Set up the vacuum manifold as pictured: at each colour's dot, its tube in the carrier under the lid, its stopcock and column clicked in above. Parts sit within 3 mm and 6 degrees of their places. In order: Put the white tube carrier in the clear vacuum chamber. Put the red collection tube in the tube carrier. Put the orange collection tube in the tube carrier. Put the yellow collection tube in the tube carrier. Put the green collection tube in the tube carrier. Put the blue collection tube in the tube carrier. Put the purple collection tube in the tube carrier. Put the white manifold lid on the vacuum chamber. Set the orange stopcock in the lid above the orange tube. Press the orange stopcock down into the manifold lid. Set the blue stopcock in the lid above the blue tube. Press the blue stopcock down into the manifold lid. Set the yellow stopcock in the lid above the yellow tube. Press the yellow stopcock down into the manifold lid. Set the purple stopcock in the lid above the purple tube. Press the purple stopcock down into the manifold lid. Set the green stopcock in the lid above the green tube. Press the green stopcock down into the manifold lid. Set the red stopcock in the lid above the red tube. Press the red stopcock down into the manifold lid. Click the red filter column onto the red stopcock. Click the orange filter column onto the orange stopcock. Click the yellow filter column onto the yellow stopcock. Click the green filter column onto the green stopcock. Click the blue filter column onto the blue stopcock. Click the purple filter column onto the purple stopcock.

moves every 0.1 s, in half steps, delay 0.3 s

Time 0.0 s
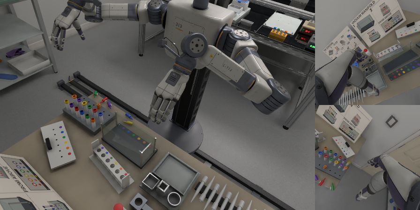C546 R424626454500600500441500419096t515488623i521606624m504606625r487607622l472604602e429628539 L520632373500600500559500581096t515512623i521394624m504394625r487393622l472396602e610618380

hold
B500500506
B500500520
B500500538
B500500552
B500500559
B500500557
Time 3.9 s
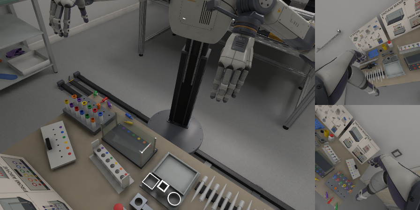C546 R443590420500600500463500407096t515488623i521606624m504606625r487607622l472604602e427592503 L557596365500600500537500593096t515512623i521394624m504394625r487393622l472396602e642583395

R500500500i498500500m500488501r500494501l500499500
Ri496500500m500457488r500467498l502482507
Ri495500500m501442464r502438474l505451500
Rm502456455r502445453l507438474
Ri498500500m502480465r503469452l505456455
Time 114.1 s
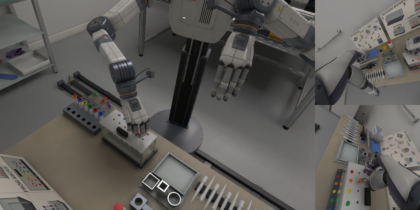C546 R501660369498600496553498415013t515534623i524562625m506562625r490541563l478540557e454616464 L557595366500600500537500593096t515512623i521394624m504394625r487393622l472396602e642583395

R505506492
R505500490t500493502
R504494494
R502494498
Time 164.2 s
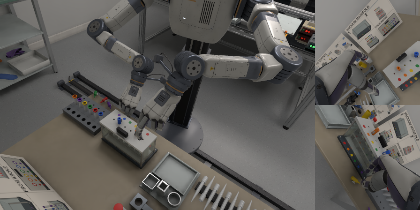C546 R490682408481598504477500403012t515527624i516565625m506543574r490540566l478539559e447632491 L512636355500600500572500569096t515512623i524396625m506394625r490460566l479461559e611594391

hold
hold
R500500500
hold
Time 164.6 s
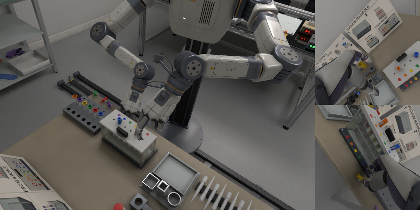C546 R490690409480598505474500404011t515528624i515565625m506543575r490540566l479539559e449635492 L512636355500600500572500569096t515512623i524396625m506394625r490460566l479461559e611594391

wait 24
R496514500
R494528502
R494532502
R496526502
R496522502
R498518502
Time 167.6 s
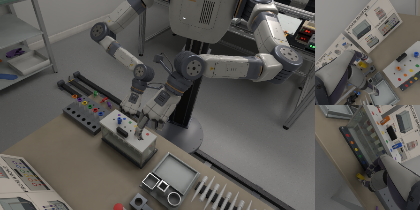C546 R489692409480598505474500404012t515528625i515565625m506544575r490540566l479539559e449636493 L512636355500600500572500569096t515512623i524396625m506394625r490460566l479461559e611594391

R498512500
hold
hold
hold
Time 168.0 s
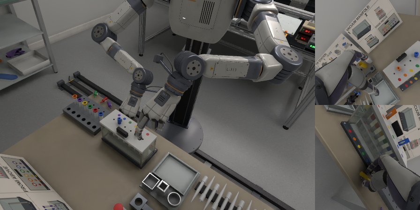C546 R488697409480598505474500404012t515528625i515565625m506544575r490540566l479539559e450637494 L512636355500600500572500569096t515512623i524396625m506394625r490460566l479461559e611594391

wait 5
Rt500507500i500496501
Ri500496500
Ri501494500
Rt500506500i501492500
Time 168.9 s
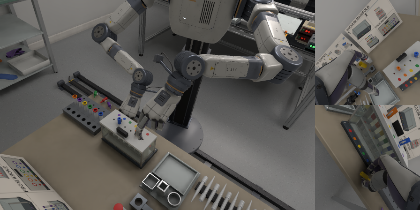C546 R488697409480598505474500404012t515527625i515565625m506544575r490540566l479539559e450637494 L512636355500600500572500569096t515512623i524396625m506394625r490460566l479461559e611594391

Rt501506500i501494500
Rt501502499i501497499
Rt501506497i501493497m500500499r500500499l500500499
Rt501508497i501491497m500500497r500500497l500500498
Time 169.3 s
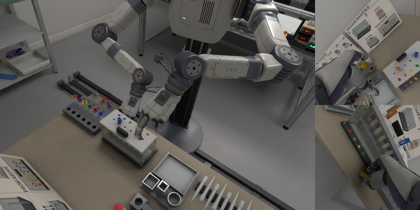C546 R488697409480598505474499404003t514534625i515561627m506543575r490540566l479539559e450637494 L512636355500600500572500569096t515512623i524396625m506394625r490460566l479461559e611594391

Rl500500497
Rm500500497r500500497
Rm500500497r500500497l500500498
hold
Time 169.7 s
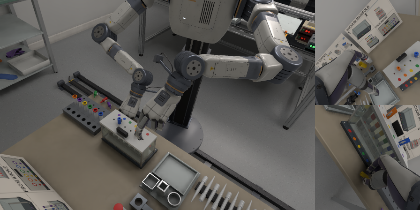C546 R488697409480598505474499404001t514535624i516559626m506544573r490540564l479539558e450637494 L512636355500600500572500569096t515512623i524396625m506394625r490460566l479461559e611594391

Rm500500497r500501498l500501498
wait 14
R495476508500498498500e484482503 L492488505500502500500t500492501i500504500m500505500
R487448511501498492500 L483476511498504502500t500484501i500512500m500512500
R469418514498498476500i501491497m500500499r500501499 L466470521496512504500t500485501i500510500m500512500
